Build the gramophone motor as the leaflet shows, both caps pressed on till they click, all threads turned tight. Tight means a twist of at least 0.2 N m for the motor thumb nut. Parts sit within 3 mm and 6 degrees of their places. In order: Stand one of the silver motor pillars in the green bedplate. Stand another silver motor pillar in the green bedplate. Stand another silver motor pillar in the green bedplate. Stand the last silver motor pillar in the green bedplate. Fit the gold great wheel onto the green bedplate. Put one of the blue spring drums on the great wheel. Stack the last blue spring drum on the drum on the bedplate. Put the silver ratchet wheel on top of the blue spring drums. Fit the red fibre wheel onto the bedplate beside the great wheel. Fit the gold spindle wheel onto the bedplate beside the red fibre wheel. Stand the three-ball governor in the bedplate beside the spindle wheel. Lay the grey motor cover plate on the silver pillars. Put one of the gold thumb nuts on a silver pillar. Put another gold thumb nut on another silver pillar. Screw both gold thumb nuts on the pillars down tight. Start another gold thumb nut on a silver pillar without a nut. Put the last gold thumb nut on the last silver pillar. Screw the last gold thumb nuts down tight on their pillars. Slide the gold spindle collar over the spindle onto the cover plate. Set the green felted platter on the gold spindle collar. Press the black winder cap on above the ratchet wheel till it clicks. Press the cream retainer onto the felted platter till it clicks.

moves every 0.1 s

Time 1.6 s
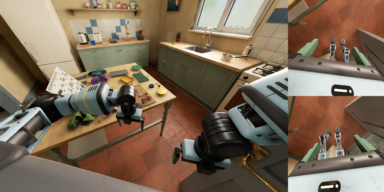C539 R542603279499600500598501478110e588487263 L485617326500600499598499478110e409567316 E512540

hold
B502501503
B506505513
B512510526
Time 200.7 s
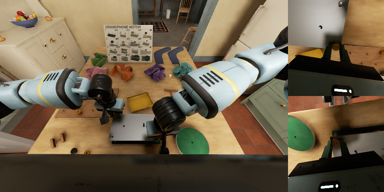C551 R517613283499600499400499501024e584524300 L466614308501600500403501525024e390553292 E500552

R500500500501555499500 L500500500500555501500
R500500500501555499500 L501500500500555501500
R500500500501555500500e500502500 L501500500500555501500
R500500500500555500500 L501500500500555501500
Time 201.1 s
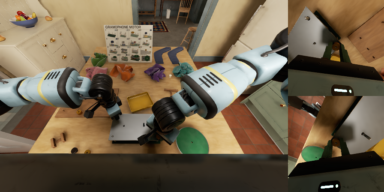C551 R517614284500600500433500575024e585527301 L466615309500600500453500588024e390552293 E500552

R500500500500555500500 L501500500500555501500
R500500500500555500500e503505501 L501500500500555500500
R500500500501555500500 L501500500500555500500e500494502
R500500500501555500500 L501500500500555500500
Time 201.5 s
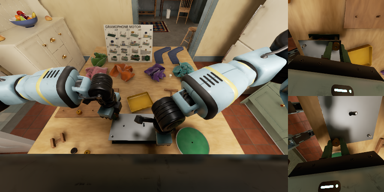C551 R517613283500600500510500599024e585528301 L466614308500600500533500594024e391549293 E500552

R500500500501555500500 L501500500500555500500
R500500500501555500500e501504500 L501500500499555501500
R500500500501555500500 L501500500499555501500
R500500500501556500500e501503500 L501500500500555501500
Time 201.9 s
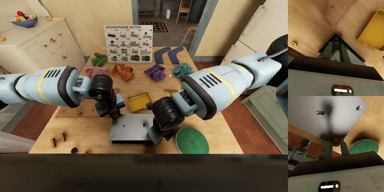C551 R517614284500600499580500559024e586531301 L466615309500600500592500539024e391548293 E500552

R500500500501556500500 L501500500500556501500
R500500500501555500500 L501500500499556501500e501494502
R500500500501555500500 L501500500499555501500
R500500500501555500500e499503500 L501500500500555501500
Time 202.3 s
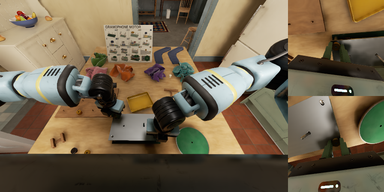C551 R517614284500600499598500480024e588533301 L466615308500600500591500458024e391545294 E500552

R500500500501555499500 L500500500500555501500
R500500500501555499500 L500500500500555501500e501495501
R500500500501551500500 L500500500500551501500
R500500500500532500500 L500500500500532500500
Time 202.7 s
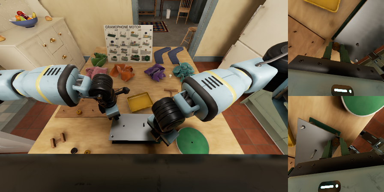C551 R517614284500600500557500418024e588535301 L466615308500600500537500407024e391544294 E500552

R500500500500512500500 L500500500500511500500
L500500500500502500500
hold
hold
R500500500500500500510 L500500500500500500510
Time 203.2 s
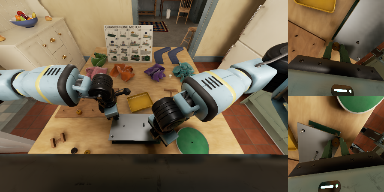C551 R517614284500600500553500415024e588536301 L466615308500600500533500405024e391544294 E500552

R500500500500500500509 L500500500500500500509
hold
hold
R500500500500496500500 L500500500500496500500
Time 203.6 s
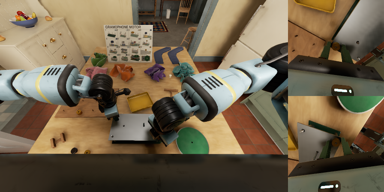C551 R517614284500600500553500415033e588536301 L466615308500600500532500405033e391544294 E500552

R500500500500476500500e498494500 L500500500500477500500e501499501
R500500500500456500500 L500500500501456500500
R500500500499447500500 L500500500501447500500
R500500500499445500500e499494500 L500500500500445499500
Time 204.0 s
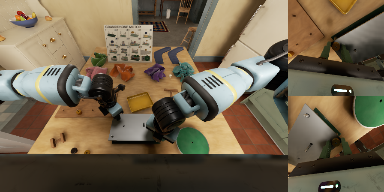C551 R517613283500600500590500456033e588534301 L466615308500600500577500436033e392544294 E500552

R500500500500445500500 L500500501500445499500e499502499
R500499500500445500500 L500500500500445499500
R500500500499445500500 L500500500501445500500
R500501500499445500500e497495500 L500500499500445500500
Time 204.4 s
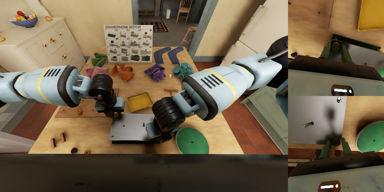C551 R517614284500600500593500536033e587532301 L466615309500600500599500514033e391546294 E500552

R500500500500445500500 L501499500500445499500
R500499500500445500500 L500500500500446499500e499502499
R500500500500445500500 L500500500501445500500
R500500500500445500500 L500500500501445500500
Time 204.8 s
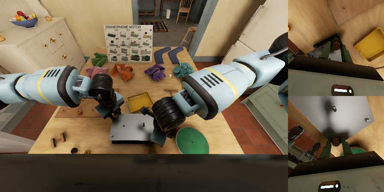C551 R517614284500600500536500593033e586529301 L466615309500600500557500582033e391548293 E500552

R501500500500444499500e496494500 L500501500500445499500
R500500500500445499500 L500500500500445499500
R500500500499445500500 L500500500501445500500e500503500
R500500500499445500500 L500500500501445500500
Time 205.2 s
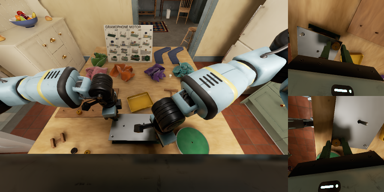C551 R517613283500600500455500589033e585527301 L466615308500600500477500597033e391550293 E500552

R500500500500445500500e498494500 L500500500500445499500
R500500500500445500500 L500500500500445499500
R500500500499445500500 L500500500500445500500e500503500
R500500500499445500500 L500500500501446500500
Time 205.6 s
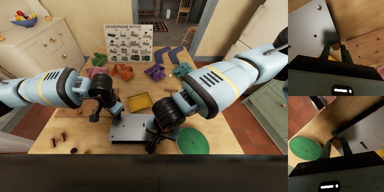C551 R517613283500600500404500526033e584525301 L466614308500600500413500549033e391552293 E500552

R500500501500445500500e496494499 L500500500501446500500
R500500500500445500500 L500500500500445499500
R500500500500445500500 L500500500500445499500
R500501499499445500500 L500502499500445500500
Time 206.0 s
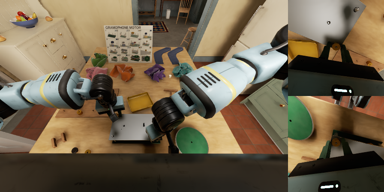C551 R517615284500600500415500447033e583525301 L466616309500600500405500469033e390556292 E500552

R500499500499444500500e498494500 L500500500501445500500e500505501
R500499500500445500500 L500500500500445499500
R500500500500445500500 L500499500500445499500
R500499501500449500500 L500499500500449500500
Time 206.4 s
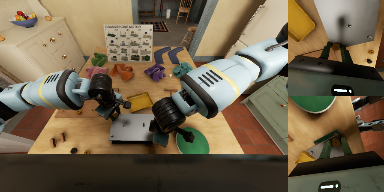C551 R517613283500600500483500401033e583522300 L466614308500600500459500409033e390558291 E500552

R501500501499468500500e499496499 L500501500500468500500
R500500500
R500500500500498500500
R500501500500500500467 L500500500500500500467
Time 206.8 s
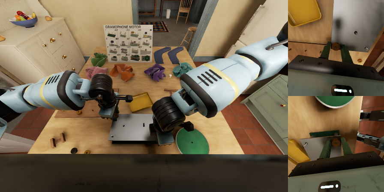C551 R517613283500600500512500401033e582521300 L466615308500600500486500401033e390559291 E500552

R500500500
hold
hold
R500500500500504500500 L500500500500504500500
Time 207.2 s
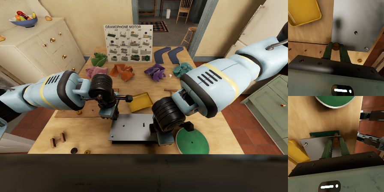C551 R517613283500600500512500401024e582521300 L466615308500600500486500401024e390559291 E500552

R500500500500522500500 L500500500500522500500e500494501
R500500500501542500500 L500500500500542501500
R500500500501551500500 L500500500500551501500
R500500500501552500500e500502500 L500500500500552501500
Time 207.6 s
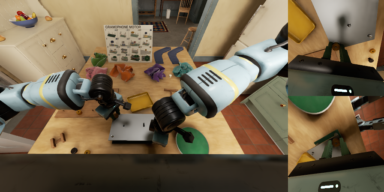C551 R517614283500600499460499408024e583523301 L466615308500600500439500421024e390557292 E500552

R500500500501553500500 L500500500499552500500
R500500501501553500500 L500500500499552501500
R500500501501553499500e499503501 L500500500500553501500
R500500501501553499500 L500500500500553501500e501493504
